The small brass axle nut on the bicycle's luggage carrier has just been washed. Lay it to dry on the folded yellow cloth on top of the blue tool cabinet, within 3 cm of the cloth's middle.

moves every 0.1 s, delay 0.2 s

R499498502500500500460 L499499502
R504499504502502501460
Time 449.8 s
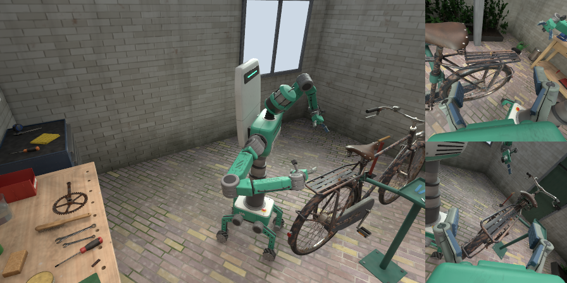C530 R635716532548526584585463462116e525713492 L709712658502538407411458481116e665626677

R512500508505506502460
R523502515507509503500 L500499501
R533504521509511504500
R540505525509513505460
R545506526509515506461
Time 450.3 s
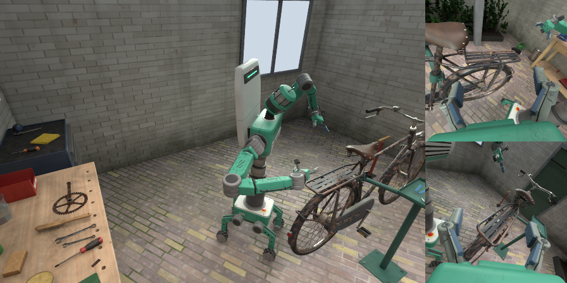C530 R644717538556520580582471450084e529709490 L709712658502538408411458481116e665626677

R545508526507516508500
R544509526506516510500
R541509524504516511500
R538510522501516512500
R535510520500515512500
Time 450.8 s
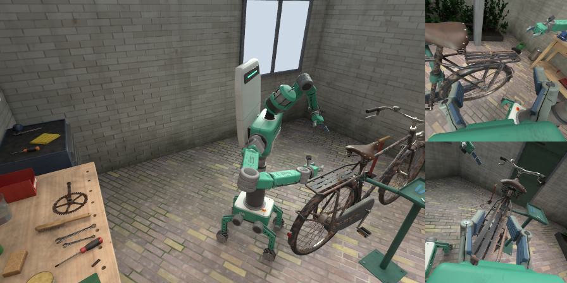C530 R665722550572520567569489429045e546696485 L709712658502538408411458481116e665626677

R534509519499515512500
R533510518498515513500
R532511517497515514500
R530511516496514513500
R529512516496514513500
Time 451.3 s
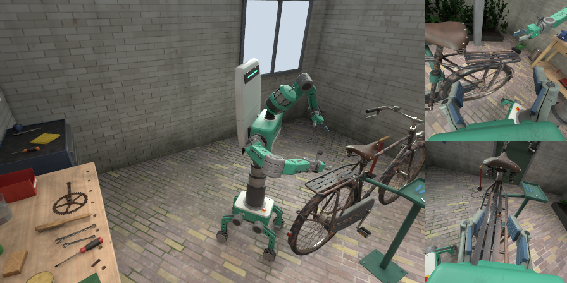C530 R684728560580539546549502413045e575676487 L709712658502538408411458481116e665626677

R528514514496514513500
R527514513496514513500
R526515512496514513500
R524517510496515513500
R520518508496514512500
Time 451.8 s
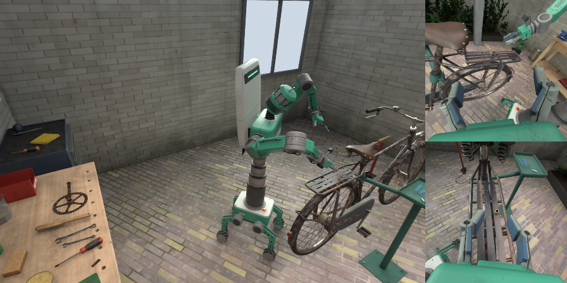C530 R701737568576562520522505403045e609651513 L709712658502538408411458481116e665626677

R516518505496513512500
R512515503497511511500e528483559
R508511502497509508500e521488552
R504506501498506505500
hold
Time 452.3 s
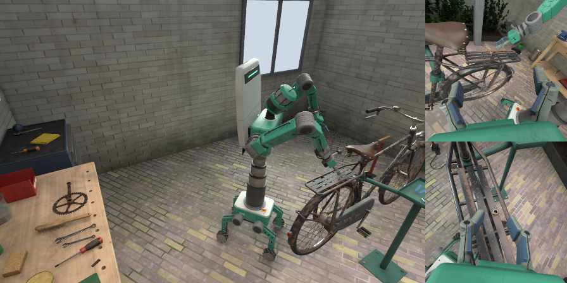C530 R710746570564577500500500400045e625641543 L709713659502538407411458481116e665626677

R499499499
R498499498
hold
hold
hold
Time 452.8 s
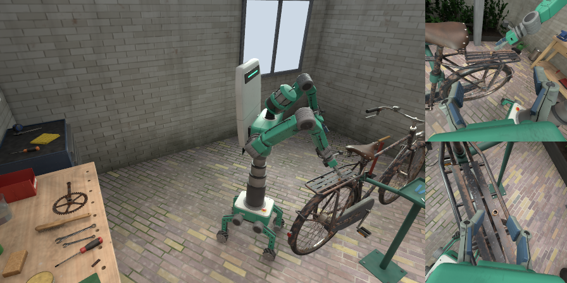C530 R710747570562578498497500400045e626641546 L709713659502538407412458481116e665626677

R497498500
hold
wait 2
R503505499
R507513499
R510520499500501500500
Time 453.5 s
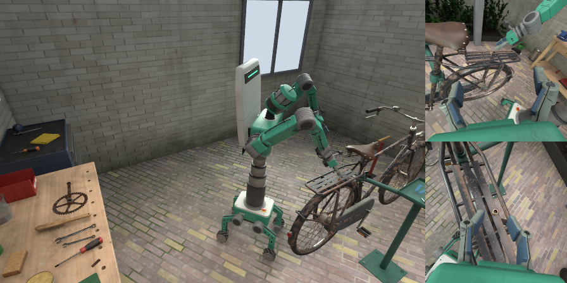C530 R710747570562578498497500400045e627641546 L709713659502538407411458481116e665626677

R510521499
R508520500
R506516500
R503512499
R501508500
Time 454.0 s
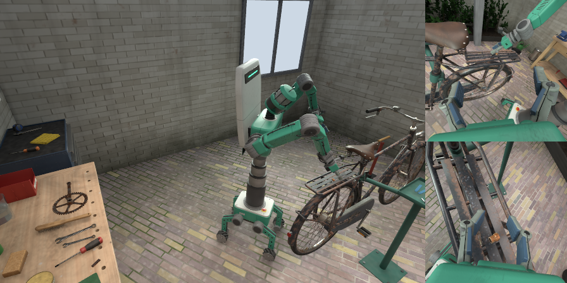C530 R715758570562579497496500400045e634651543 L709713659502538407412458481116e665626677

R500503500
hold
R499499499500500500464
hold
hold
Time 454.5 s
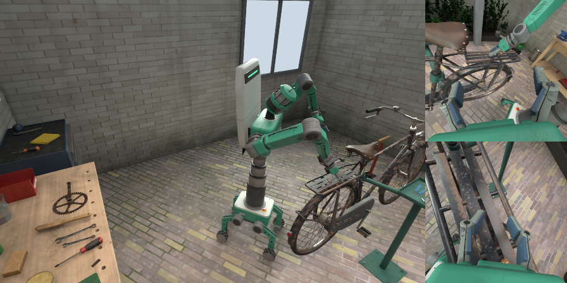C530 R716761570562578498497500400045e636654542 L709713659502538407411458481116e665626677

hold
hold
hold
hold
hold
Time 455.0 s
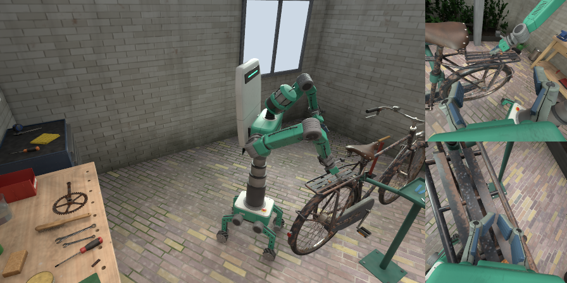C530 R716761570562579498497500400007e636654542 L709713659502538407412458481116e665626677

R498492500501505500538
R497485499501511500500
R495482499500515500500e498483525
R494482500500517501500e498483528
R491483500500518501500e496485525
R488484499501519501500e495488521
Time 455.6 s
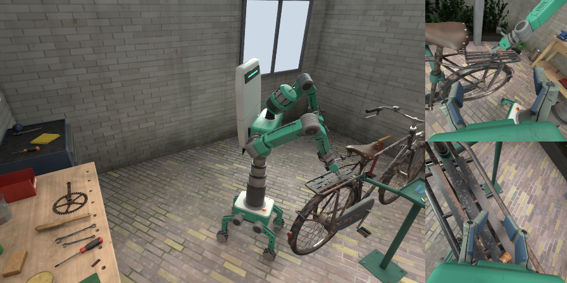C530 R715755570560579486477501403045e634647550 L709712659502538407411458481116e665625677

R484487498501519501500
R482489499500519501500
R481493499500519501500
R480495499501519501500
R480497499501519501500
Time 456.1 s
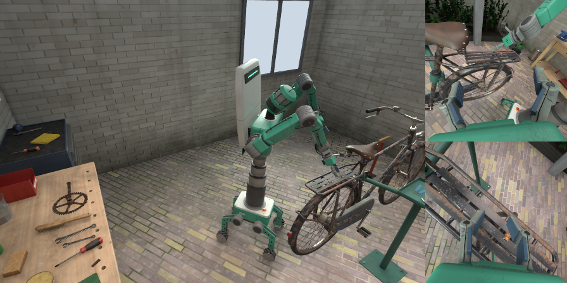C530 R707749569550580468445501417045e631641560 L709713659502538407411458481116e665626677

R480499499500519501500
R481501499500517501500
R483501499500516501500
R485501499500514501500
R487501500501511501500
